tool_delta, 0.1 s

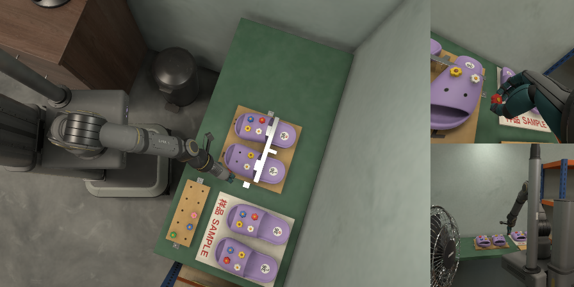R 43 1122 71, 26 97 3, 71 -17 -68, 17, tips 13 24 104, 18 56 104, 3 52 106. Base. Camera 1236, 0 99 15, 100 0 0

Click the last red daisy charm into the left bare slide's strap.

R540490511500505480485t500508498i500498499m500494497 B500500500
